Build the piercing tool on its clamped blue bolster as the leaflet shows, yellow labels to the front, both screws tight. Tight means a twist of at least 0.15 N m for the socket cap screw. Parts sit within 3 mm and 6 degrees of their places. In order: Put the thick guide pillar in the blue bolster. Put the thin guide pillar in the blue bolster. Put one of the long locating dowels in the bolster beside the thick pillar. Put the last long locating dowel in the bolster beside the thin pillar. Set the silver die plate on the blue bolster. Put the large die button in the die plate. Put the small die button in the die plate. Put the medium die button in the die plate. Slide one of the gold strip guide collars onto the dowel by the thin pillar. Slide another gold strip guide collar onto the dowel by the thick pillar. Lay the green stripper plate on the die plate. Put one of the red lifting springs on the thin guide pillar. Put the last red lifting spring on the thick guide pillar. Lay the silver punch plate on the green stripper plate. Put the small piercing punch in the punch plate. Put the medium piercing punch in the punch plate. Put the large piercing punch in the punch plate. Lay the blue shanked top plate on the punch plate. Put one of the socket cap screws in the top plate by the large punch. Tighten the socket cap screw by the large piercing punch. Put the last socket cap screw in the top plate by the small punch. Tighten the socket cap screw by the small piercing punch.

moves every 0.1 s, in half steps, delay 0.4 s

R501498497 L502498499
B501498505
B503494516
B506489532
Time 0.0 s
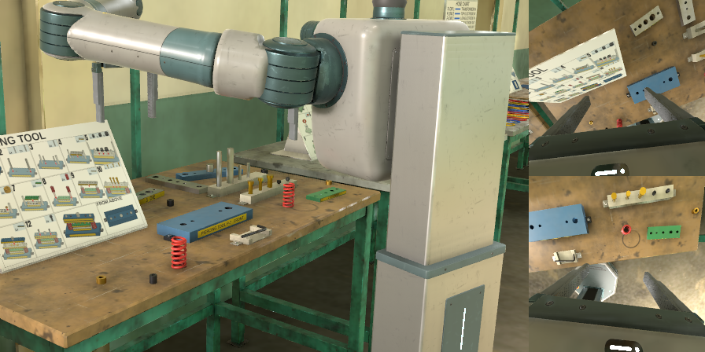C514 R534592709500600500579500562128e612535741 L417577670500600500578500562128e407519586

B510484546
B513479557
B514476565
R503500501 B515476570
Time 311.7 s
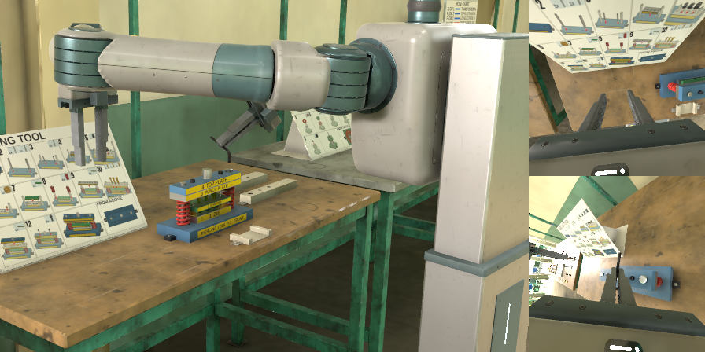C514 R471598700427559467541577549005e601542747 L405594627500600500559500581049e425529544

hold
hold
hold
hold
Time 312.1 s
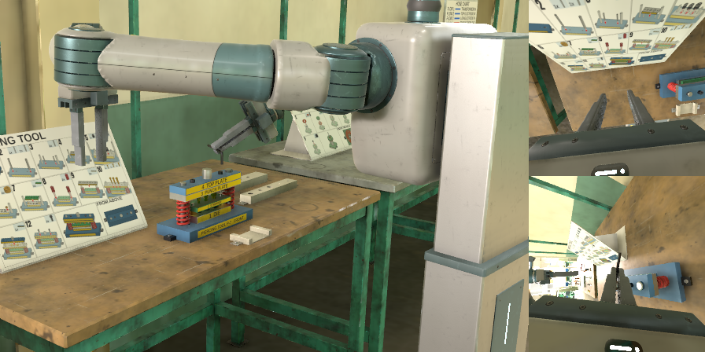C514 R468602706423550461545586524005e603554746 L405594627500600500559500581049e425529544

hold
hold
hold
R503498496
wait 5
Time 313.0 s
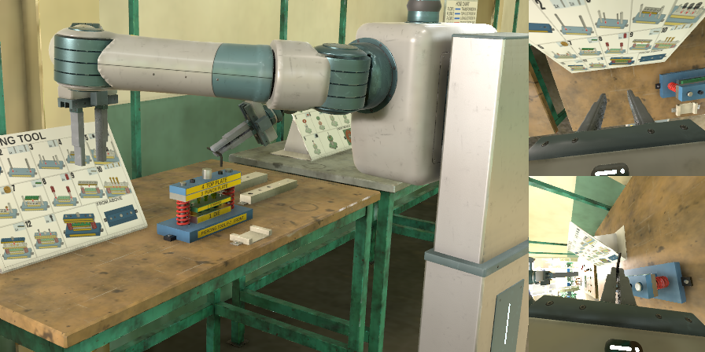C514 R468604706423550460544587523005e603555746 L405594627500600500559500581049e425529544

hold
R499504498500498500500
R499512498500496500500
R499516498
R500516500498496501500
R500510500500496500500
R501506497500496500500
R502500499500502500500
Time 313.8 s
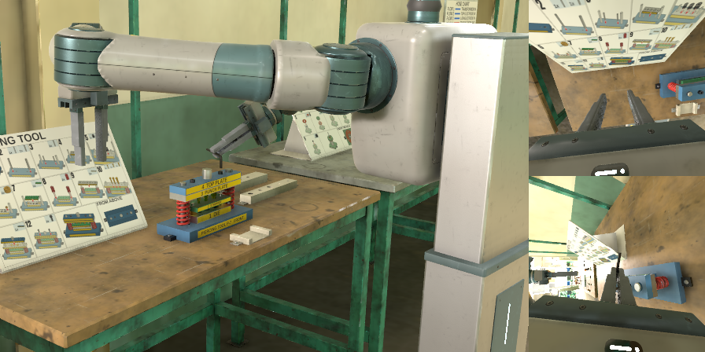C514 R467605706424550459544587524005e602556745 L405594627500600500559500581049e425529544

R504500500500508500500
hold
R504500498500502500500
R502502499
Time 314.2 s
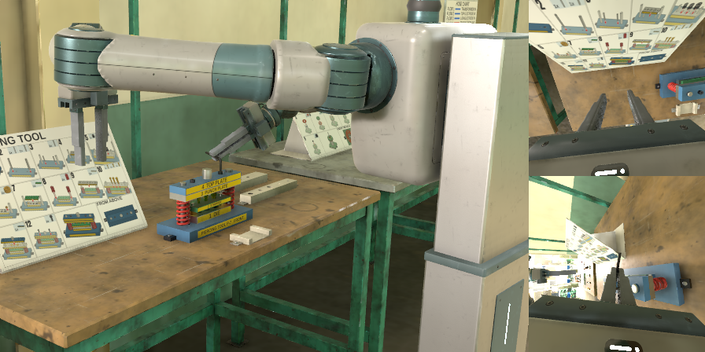C514 R467607706425550457544587524005e601559745 L405594627500600500559500581049e425529544

R502504499
hold
hold
hold
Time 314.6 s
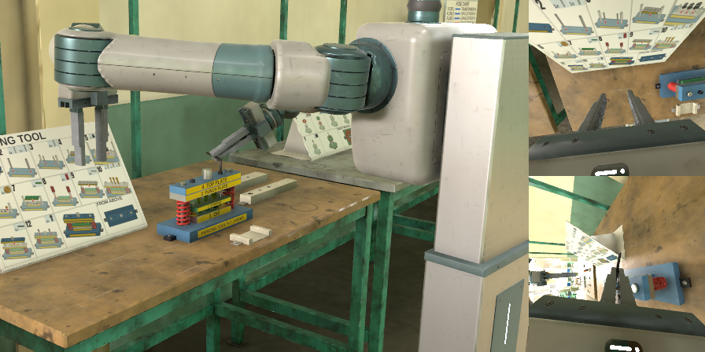C514 R467607706423550460544587523005e602557745 L405594627500600500559500581049e425529544

R504498500500506500500
R505498502500512500500
R508498503500518500500
R510498502500522500500e502456508
R512498501500522500500e506484503
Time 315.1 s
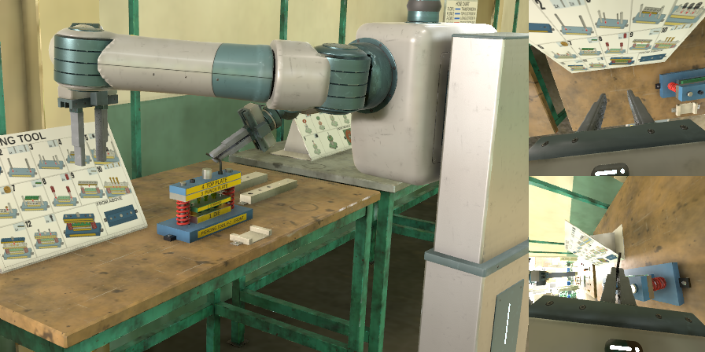C514 R467608706424550459544587523005e602558745 L405594627500600500559500581049e425529544

R512498501500524500500e517522498
R512498501499524498500 L503498501
R512498501500526500500
R512498501498526501500
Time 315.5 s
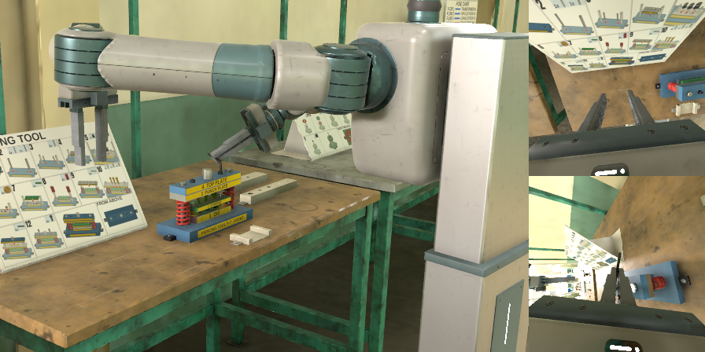C514 R468608706420550466546587519005e603553746 L405594627500600500559500581049e425529544

R512498501498526501500
R512498501497524499500
R510498502497520499500
R509498500497516499500
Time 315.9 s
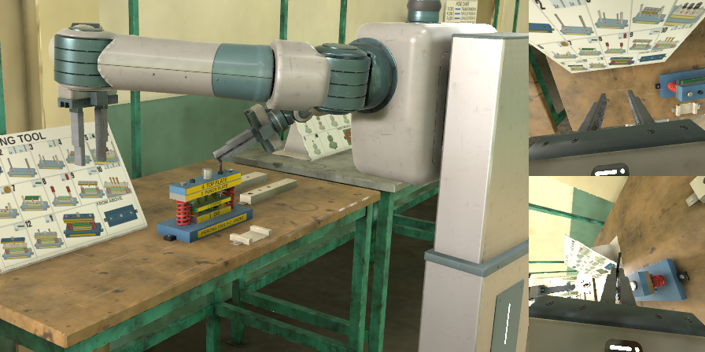C514 R469608707417550477548586514005e606559745 L405594627500600500559500581049e425529544

R507498501498512501500
hold
hold
hold
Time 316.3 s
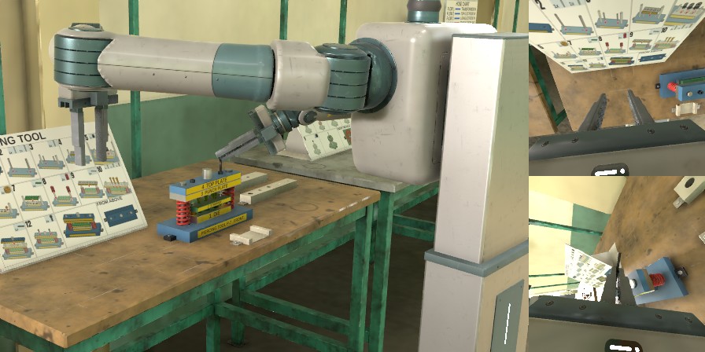C514 R470608707414550488549587507005e609569743 L405594627500600500559500581049e425529544

hold
hold
R501496497499494498500
R496496497499486498500
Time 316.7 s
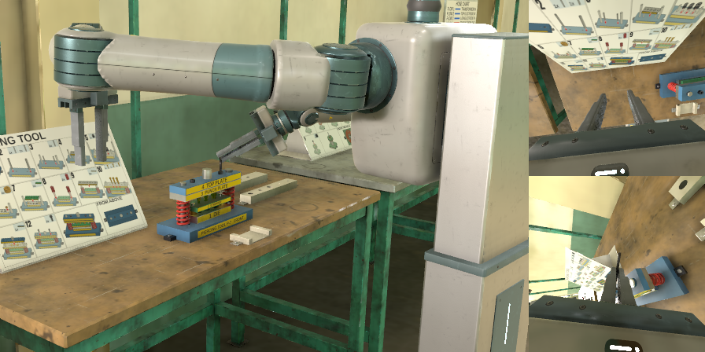C514 R471608707414550492549587505005e609571742 L405594627500600500559500581049e425529544

hold
R499494498
R501492497
R502490499
R502488499
R502484499
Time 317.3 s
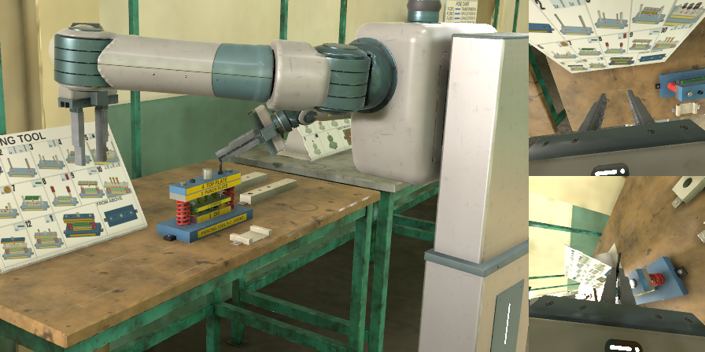C514 R470608707414550487550586507005e609568743 L405594627500600500559500581049e425529544

R502476499
R500464496500498500500
R487448480500494500500
R472436458500490500500e454454508
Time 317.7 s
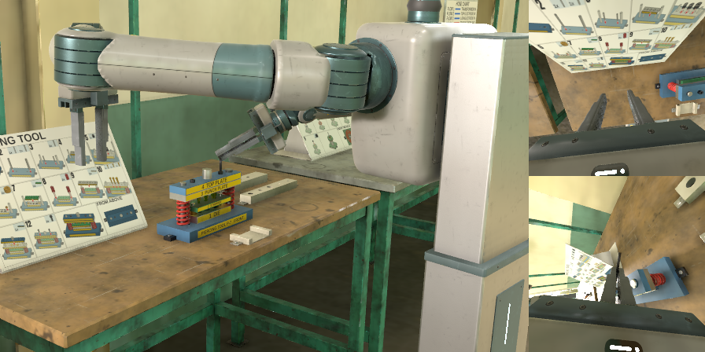C514 R470607707415550486550586508005e608567743 L405594627500600500559500581049e425529544

R450444429500484500500
R433462406502480499500
R425492395500478500500
R426514396501478502500
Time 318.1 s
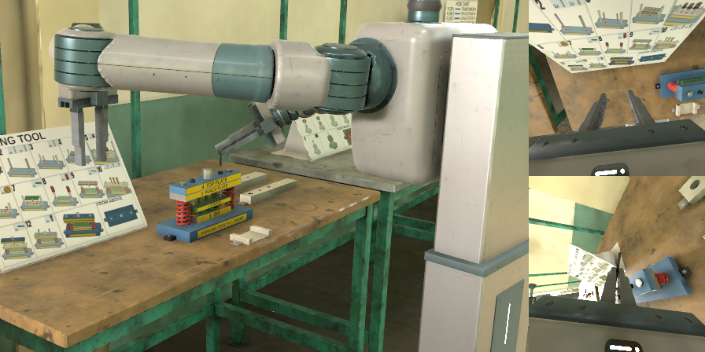C514 R470602707415550485550586508005e608564744 L405594627500600500559500581049e425529544

R445536420501484502500
R463542447501490502500e446524478
R483538473
R496526488
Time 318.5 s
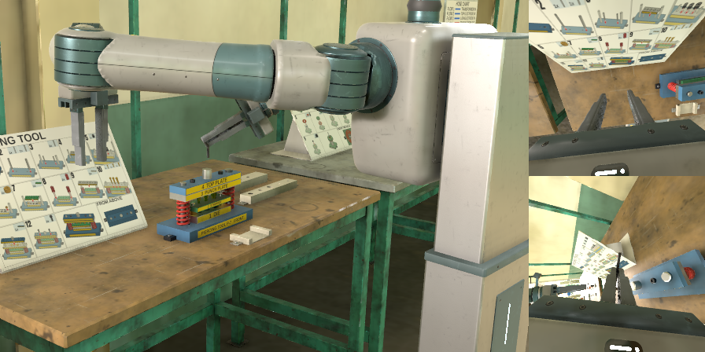C514 R460595694417551477549586513005e594559743 L405594627500600500559500581049e425529544

R502514495
hold
hold
hold
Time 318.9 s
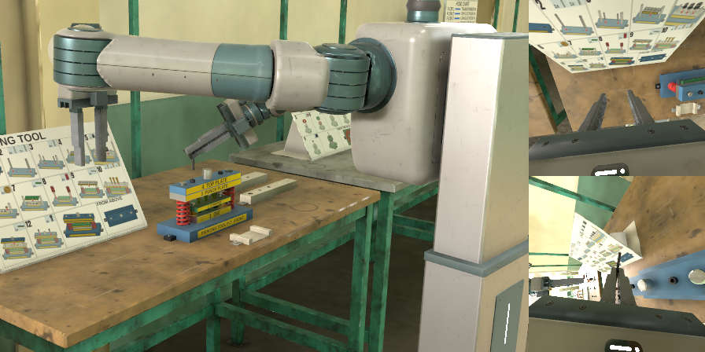C514 R452601684418550472547586517005e584563740 L404594627500600500559500581049e425529544

hold
hold
hold
R503498501
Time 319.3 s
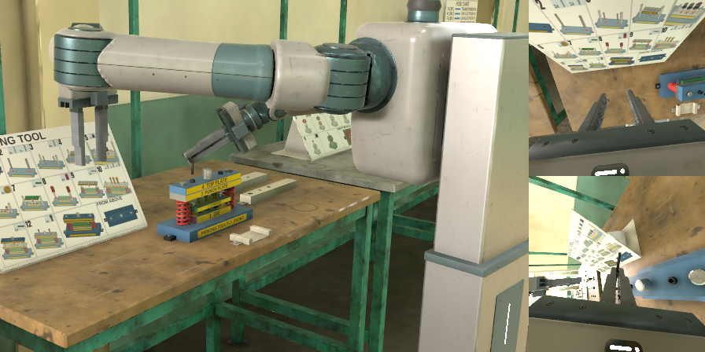C514 R452604683418550471547586517005e584564739 L405594627500600500559500581049e425529544

R504498503
hold
hold
hold
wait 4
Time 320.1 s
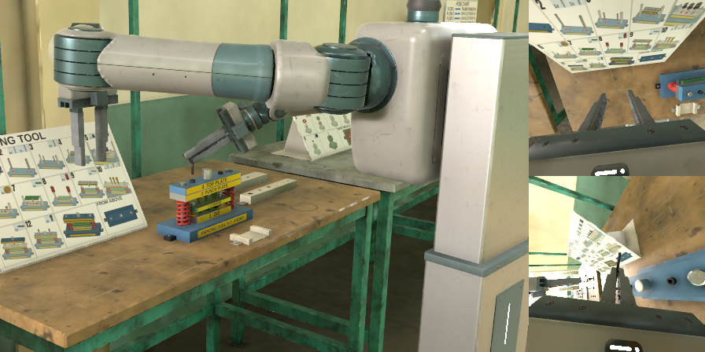C514 R452604684418550471547586517005e584564739 L405594627500600500559500581049e425529544

R504506498499498503500
R503512496
R504518498
R504514498
R502510499501498502500
hold
R504502498500502500500
R506498499500508500500
